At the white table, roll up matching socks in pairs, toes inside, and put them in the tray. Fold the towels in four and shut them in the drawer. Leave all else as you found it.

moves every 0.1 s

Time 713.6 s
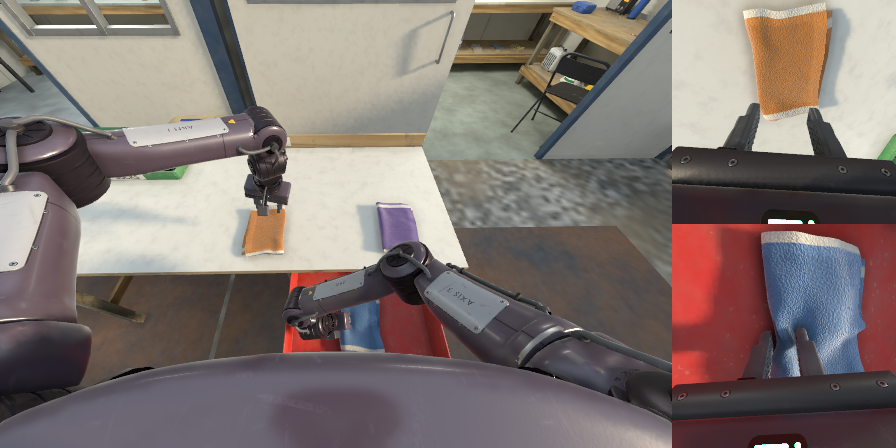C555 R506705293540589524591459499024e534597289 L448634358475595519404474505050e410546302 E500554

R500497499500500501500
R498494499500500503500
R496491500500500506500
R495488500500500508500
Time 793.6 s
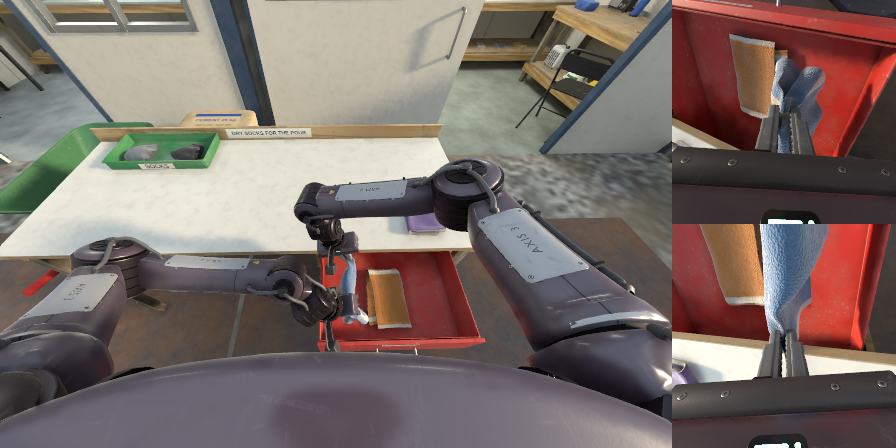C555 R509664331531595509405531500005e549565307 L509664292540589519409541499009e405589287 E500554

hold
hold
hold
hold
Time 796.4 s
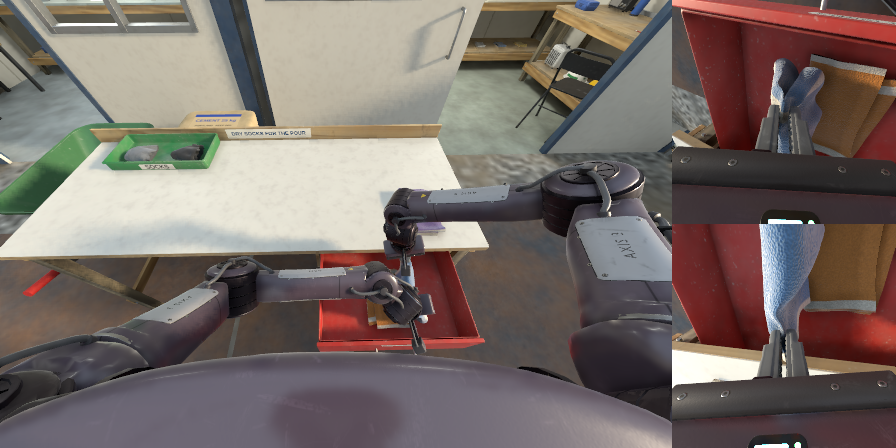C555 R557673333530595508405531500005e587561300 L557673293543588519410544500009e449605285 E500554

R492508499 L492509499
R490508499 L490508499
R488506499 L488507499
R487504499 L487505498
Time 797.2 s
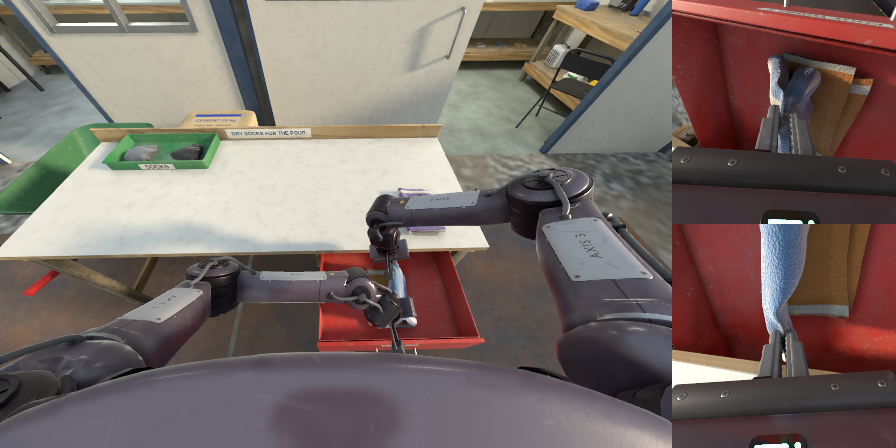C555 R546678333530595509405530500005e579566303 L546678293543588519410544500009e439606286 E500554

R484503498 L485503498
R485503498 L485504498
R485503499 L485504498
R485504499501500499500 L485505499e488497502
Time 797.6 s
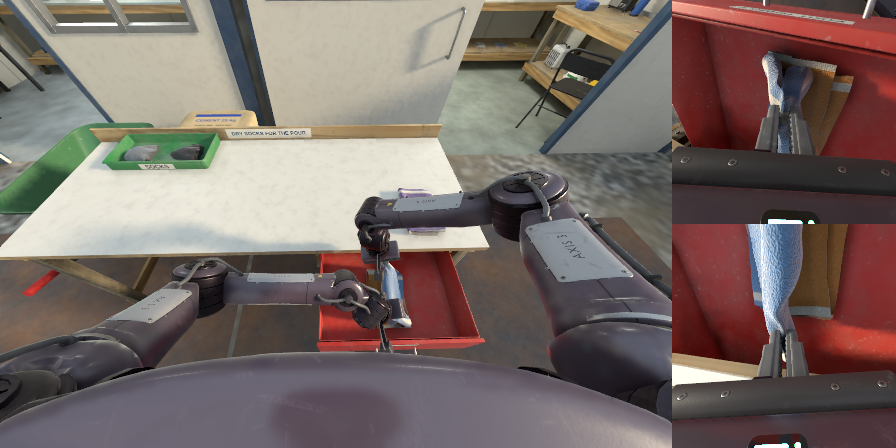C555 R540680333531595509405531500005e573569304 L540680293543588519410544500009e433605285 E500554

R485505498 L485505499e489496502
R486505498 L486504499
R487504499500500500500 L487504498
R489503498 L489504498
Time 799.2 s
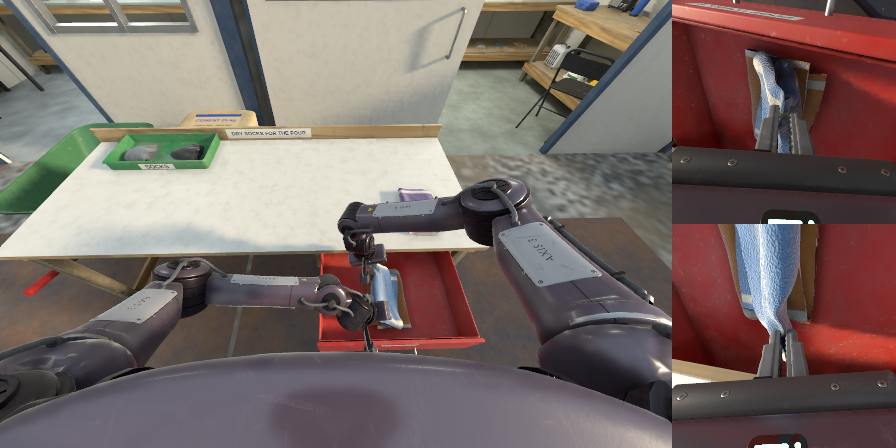C555 R531683332533594509406533500005e563573305 L531684293543588519410544500009e425604285 E500554

R491507498500500498500 L491507498501500499500
R489509498500500498500 L490509498
R489509498500500498500 L489509499500499499500e492498500
R490509497500500498500 L489510498e493497500
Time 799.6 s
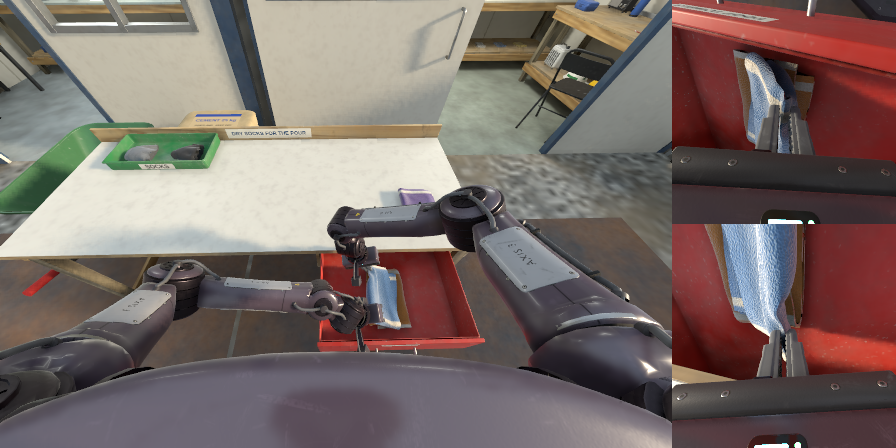C555 R528687332535593508407536500005e556577304 L528687292544588519411545500009e422604284 E500554

R491510498500500497500 L491510499500500499500
R491511498 L492511498
R491511498501500498500 L492512498500500499500
R493511498501500497500 L492512498
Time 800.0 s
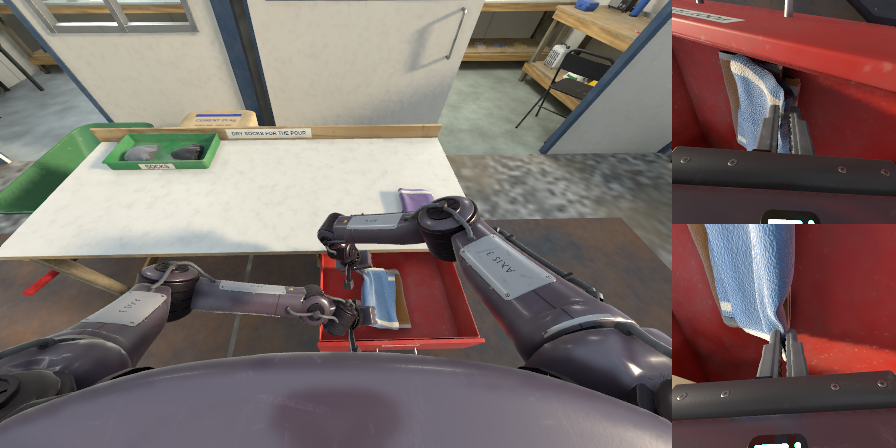C555 R523692332539592509408539500005e547582302 L524692292545587519411546500009e419604283 E500554

R493512498500500497500 L492512498
R494513498500500498500 L494513498
R495512499500499498500 L495513499
R496512499501500498500e481516486 L496513499500500499500e501502500
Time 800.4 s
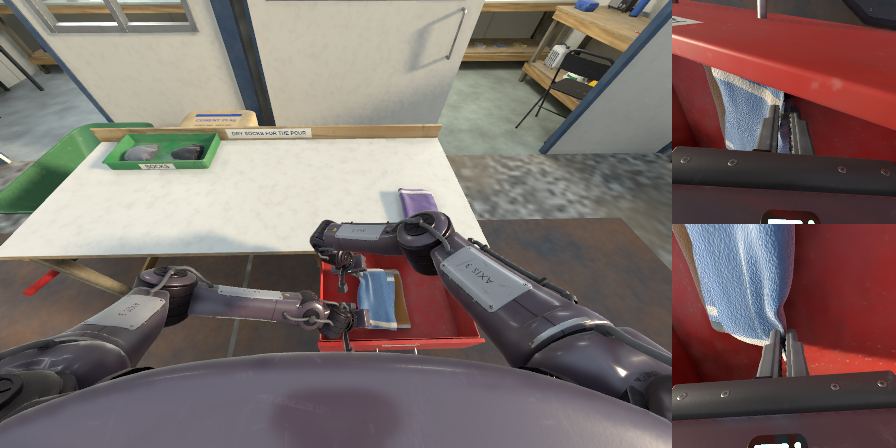C555 R521698331543590508410543500005e539587298 L521698292545587519411546500009e419605281 E500554

R497512499501500498500e482516485 L497512498e502501500
R499509498500500498500e486512488 L498509499
R499505498e490508491 L499505499
L499502499
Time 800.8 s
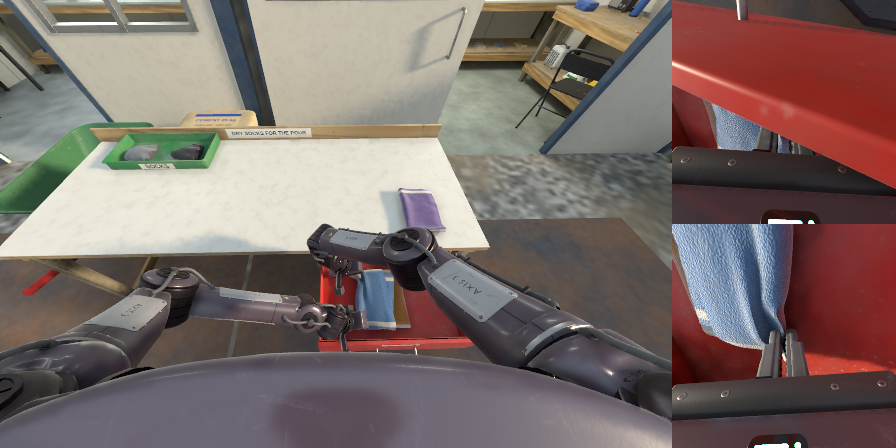C555 R519702331545589508411545500005e533592293 L520702292546587519412547500009e419605281 E500554

hold
hold
hold
R501499499500500499522 L501500499500499500518
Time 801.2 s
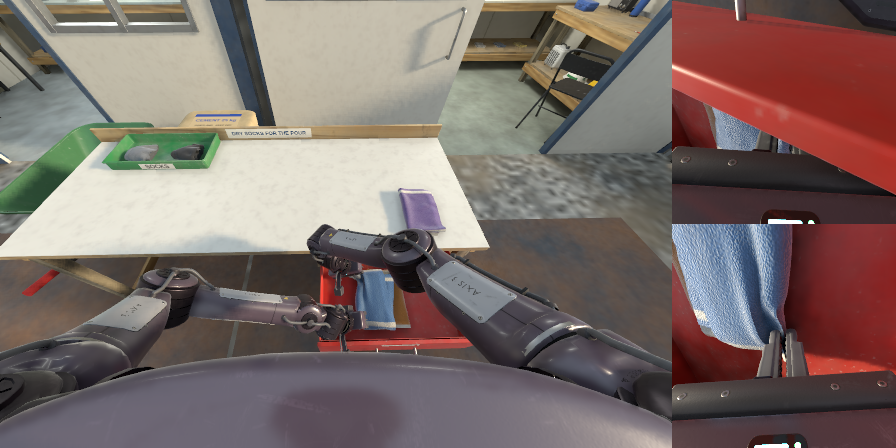C555 R519703331545589509411545500005e533592293 L520703291546587519412547500009e419605281 E500554

hold
hold
hold
hold
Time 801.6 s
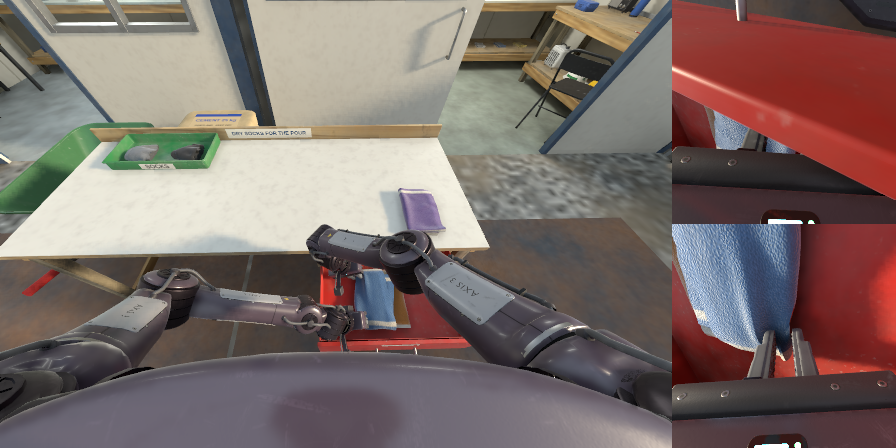C555 R519703331545589508411546500024e532592292 L520703291546587519412547499027e419606281 E500554

hold
hold
hold
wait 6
R500496499500500501500 L499497500501501501500
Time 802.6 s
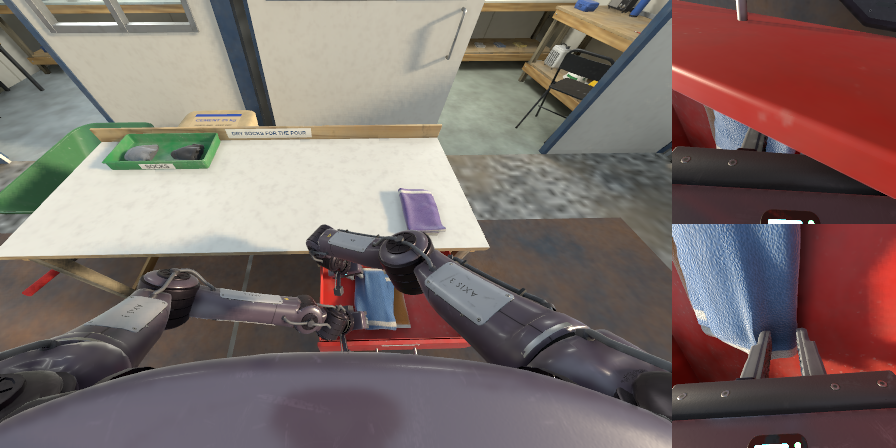C555 R519703331545589508411546500027e532592292 L520703291546587519412547499027e419606281 E500554

R499492499 L497493500
R498489499501500501500 L495490500500500501500
R497488498501500502500 L495488499500500501500
R496485498500500503500 L494486499500500502500
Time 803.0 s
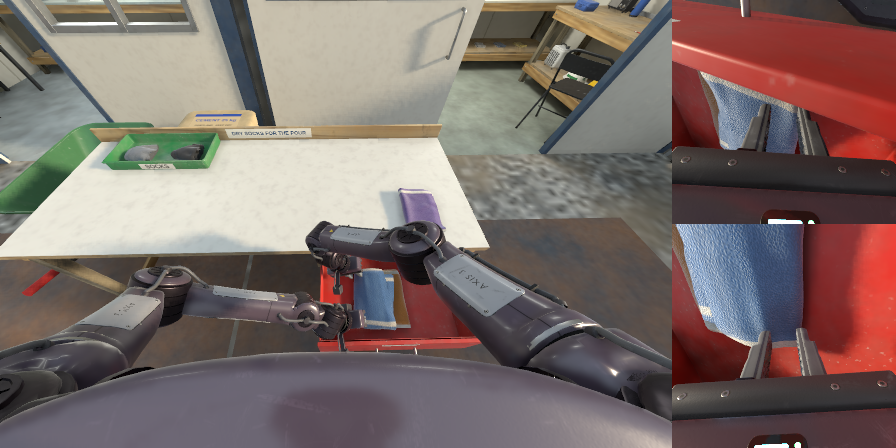C555 R518698331543590509410543500027e536590296 L518698291545587519411546500027e417604281 E500554

R495484499500500503500 L494485499500500503500
R494483499500500504500 L494483500500500503500e494492506
R494480499500500505500 L493481500500500503500
R497475500500500506500 L496477499500500503500
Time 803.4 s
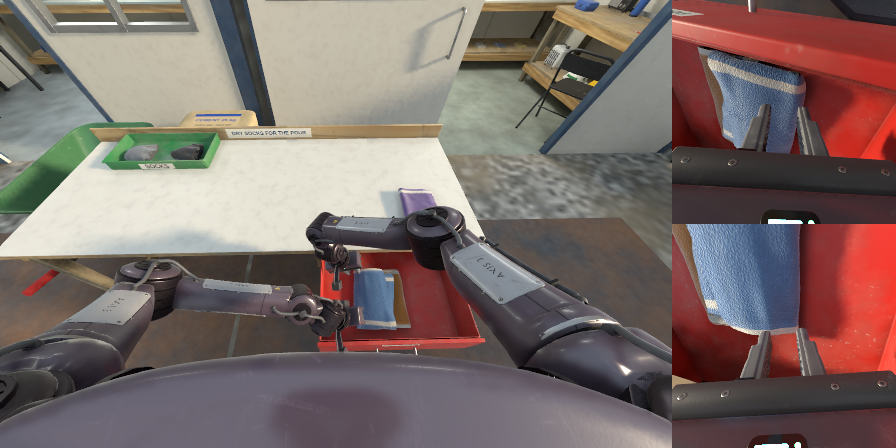C555 R515690331537592509407537500027e543585300 L514690292541589519409542500027e413601283 E500554

R501471499500500506500 L501472499500500503500
R505467498500500505500 L505466499e501493507
R507464499500500505500e526473511 L507463499500500502500e504493508
R507462499499500505500e523465511 L508463499500500502500e508496508
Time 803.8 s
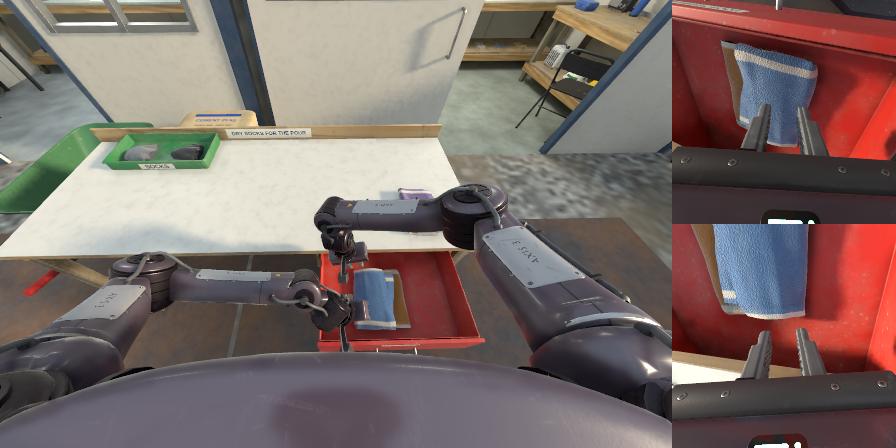C555 R516675331529595510404529500027e556576305 L516675291538590519408539500027e413598285 E500554

R507463499499500505500e520463509 L508464499500500502500e510498508
R507470499500500504500e516468506 L506469500e511498507
R505477499500500503500e509474504 L505477499500500501500
R503487498 L502488499
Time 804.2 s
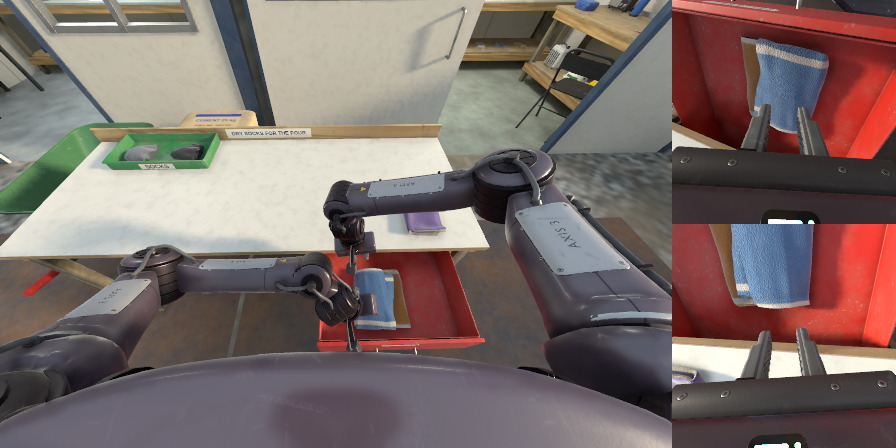C555 R519663331523597510403524500027e563561308 L519663292537591520407537500027e417597288 E500554

hold
hold
hold
hold
hold
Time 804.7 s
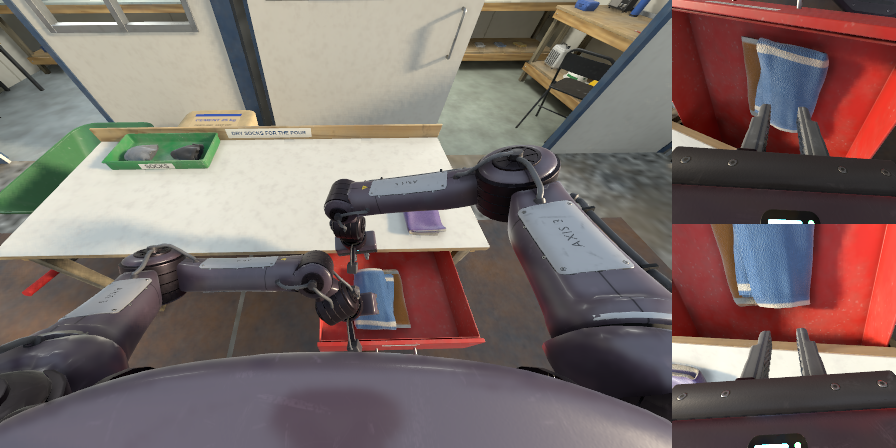C555 R519663331524597509403524500027e564560308 L519663292536591519407537500027e417597288 E500554

L501500498
hold
L501500498
hold
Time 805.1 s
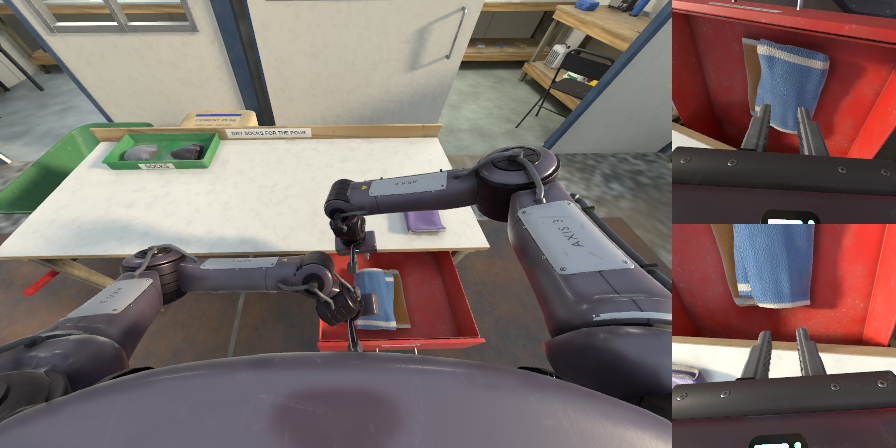C555 R519663331524597509403524500027e564560308 L519663291537591519407537500027e417597288 E500554

hold
hold
R501496505501500500522 L501496505501500501520e503503498
R502492512 L502492513503499502500e506507496
R503487521502499499500 L503487523505498503500e513510495
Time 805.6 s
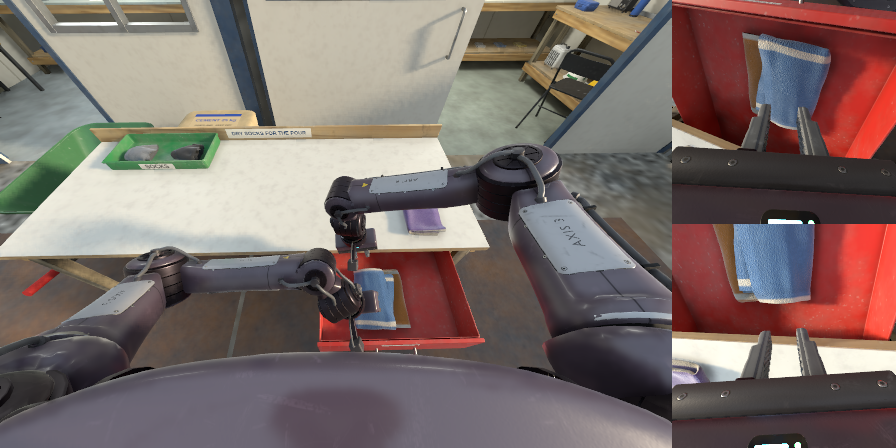C555 R519661334524597510403524500027e564559308 L519661294535591521407536500027e419599287 E500554

R504483528504499499500 L504482532506498504500e519505502
R505480532504499499500 L505480536507498505500
R505481531504499499500 L506480535507497505500
R503485524 L505484526505497504500
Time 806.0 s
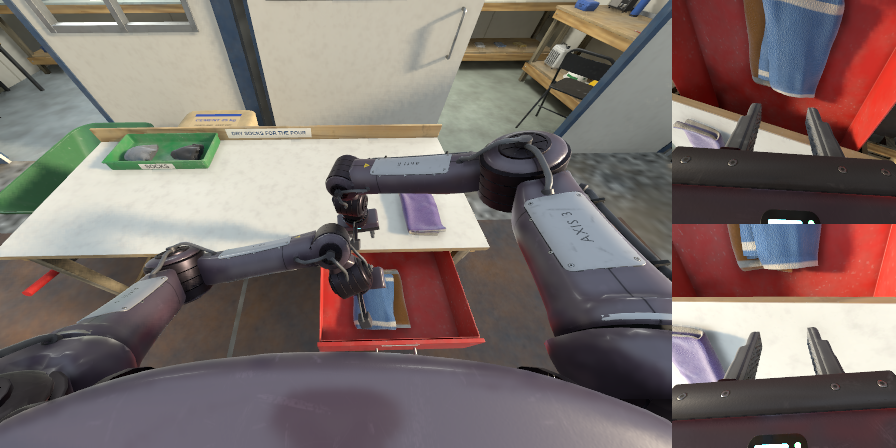C555 R521654347525596516403525500049e563554308 L522653309528591531404530500047e427599290 E500554

R502490514502499500500 L502490516503498503500
R501494506 L500495507502500501500
hold
hold
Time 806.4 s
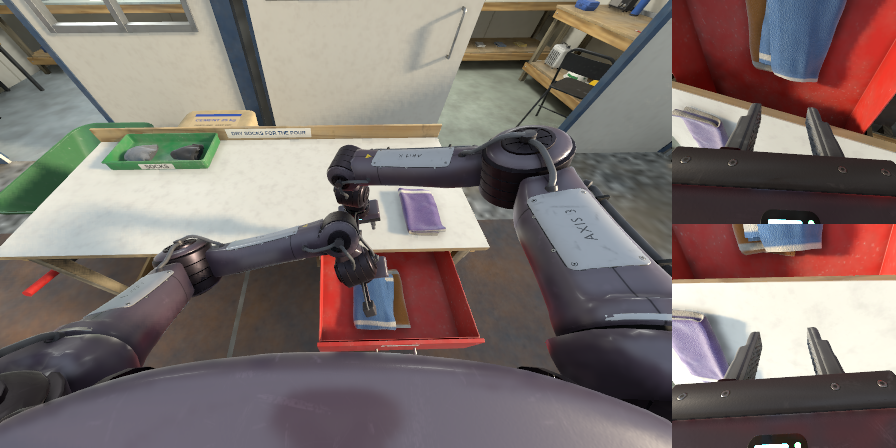C555 R522651351525595517403525499049e563553308 L522651314526590534404528500047e430597292 E500554

hold
hold
hold
B502498500
B508493500
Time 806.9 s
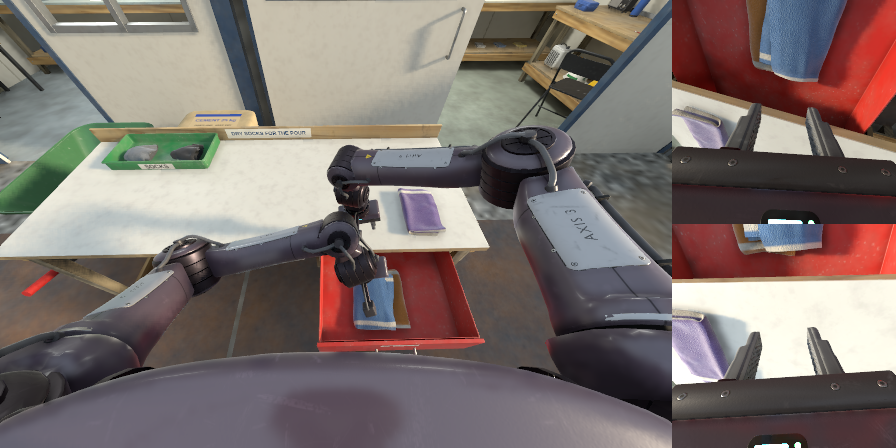C555 R522651351525595518403526499049e563553308 L522651314526590534404528500047e430597292 E500554

B516486500
B524478500
B532472500
B538467501
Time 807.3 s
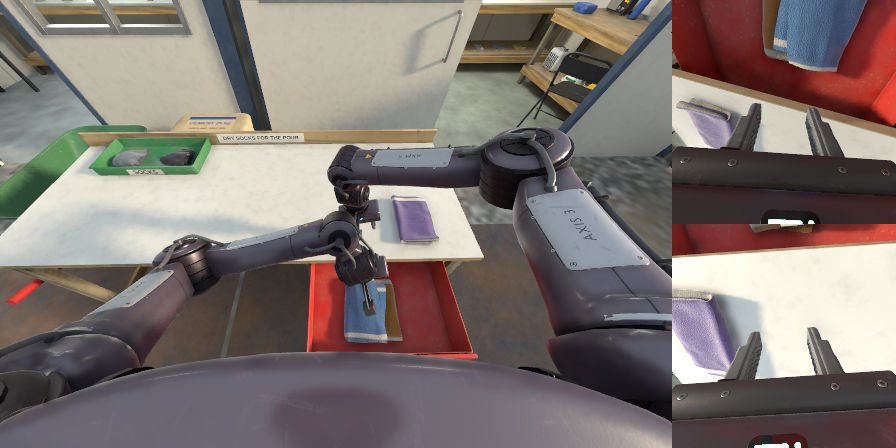C555 R522651352525595517403526499049e562553307 L523651315526590534404528500047e429597291 E500554

B541463501
L500499498 B543461501
B544460500
B544461500
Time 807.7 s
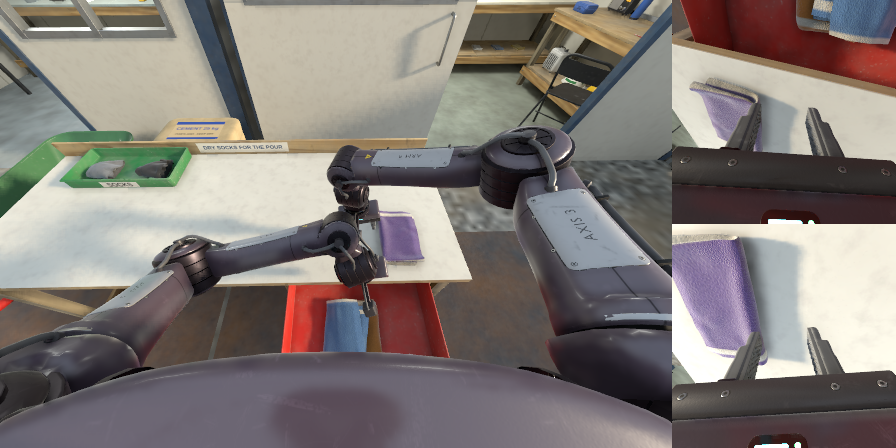C555 R522651351525595517403525499049e561553306 L522651314526590534404528500047e428597289 E500554

B542463500
B538467501
B532471501
B525477500
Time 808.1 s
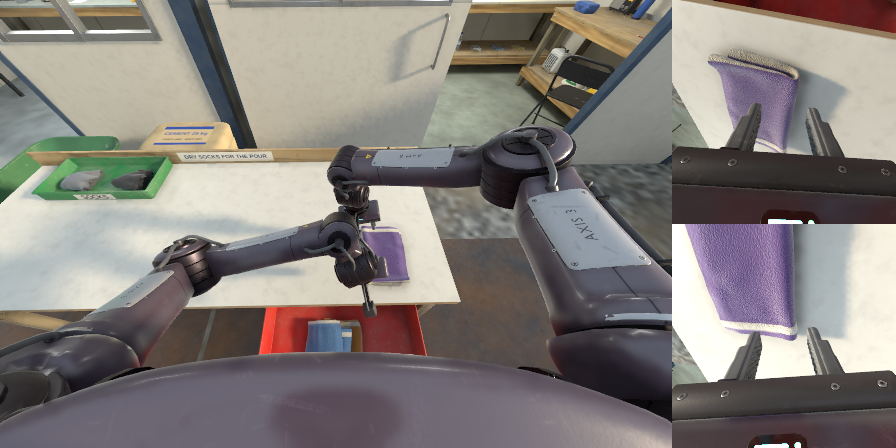C555 R522651350525595517403525499049e561553306 L522651313526590534404527500047e428597289 E500554

B518484500
B510492500
hold
hold
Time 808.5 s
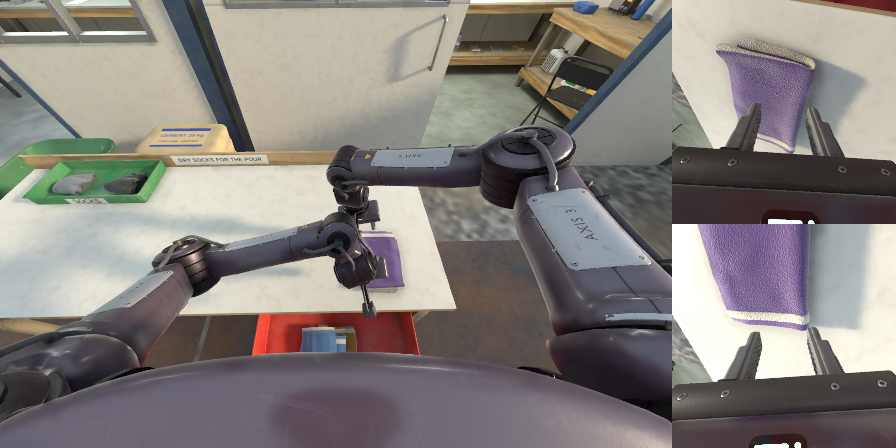C555 R521651350525595517403525499049e562553308 L522651313526590534404528500047e429597291 E500554

hold
hold
hold
hold
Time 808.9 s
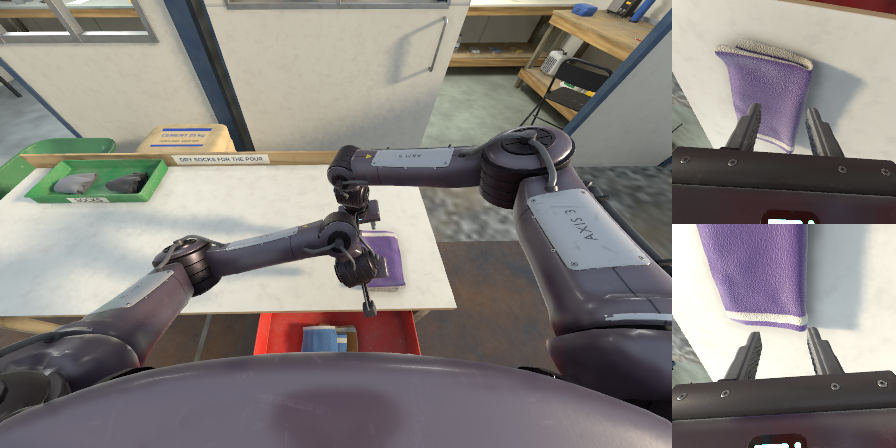C555 R522651351525595517403525499049e563553308 L522651314526590534404528500047e430597292 E500554

hold
hold
hold
hold
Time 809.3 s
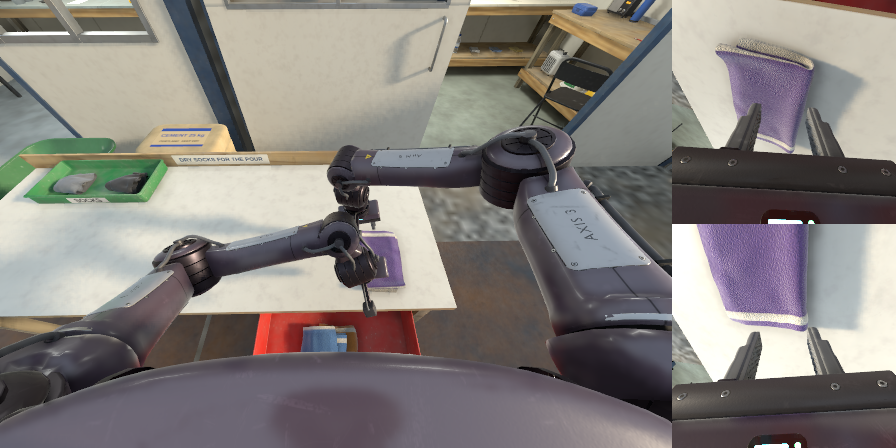C555 R522651351525595517403525499049e563553308 L522651314526590534404528500047e430597292 E500554

R500504499500500500504 L499504499500500501504
R499511498 L498510499500500502500
R498517498500501501500 L498516498500500502500
R498520498 L497520498500501503500
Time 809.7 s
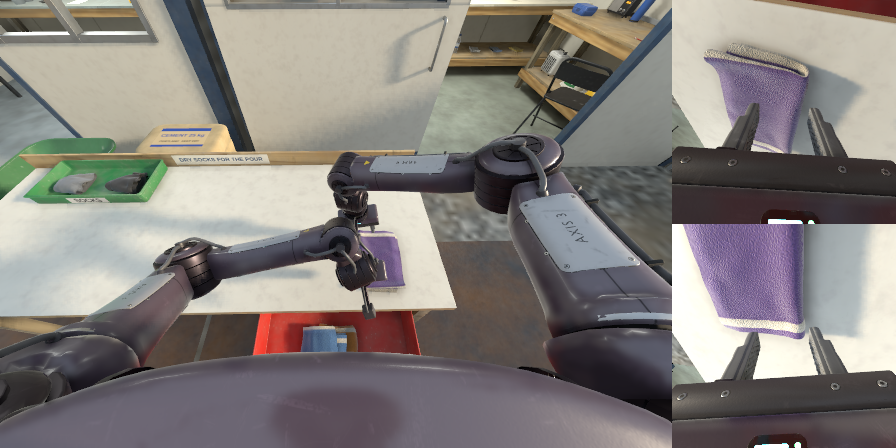C555 R521657351524596517403525500053e562556308 L521656313523591534403525500051e430598291 E500554

R498520497501501501500 L497521498500501503500
R499518497 L498518498501500502500
R499515499500500501500 L498515498
R500512499 L499512499500500500500
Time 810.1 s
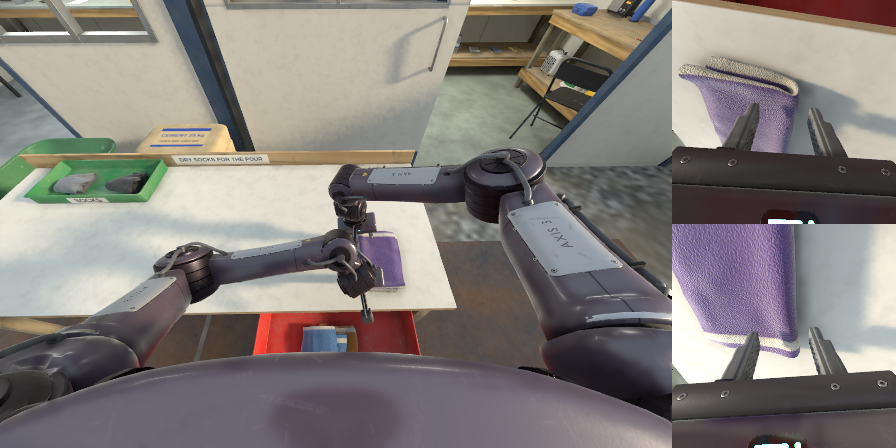C555 R521665350523596517403524501053e561561308 L521664313521591535403522500051e429600290 E500554

R500510499 L499511499
R500510499 L499510499
R500509498 L500508499
R500506499 L500505499
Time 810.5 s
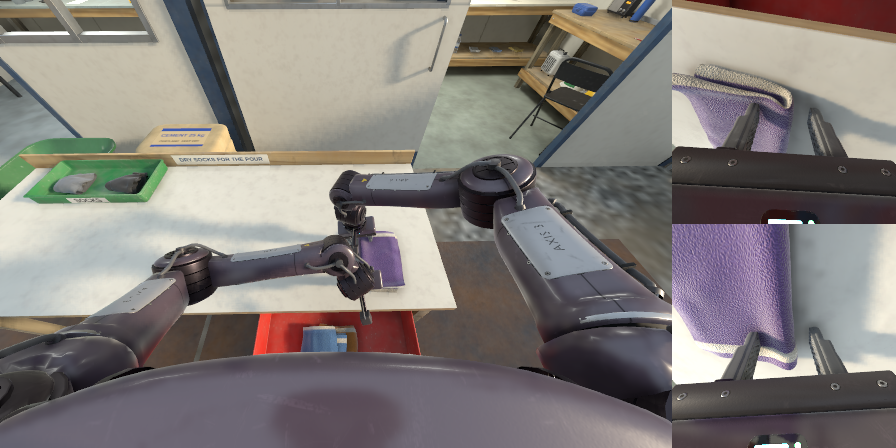C555 R521669350523596517403523501053e560564307 L521669313521592534403522500051e428600289 E500554

L500502499
hold
hold
hold
R501499499500500499488 L502500499500500499488
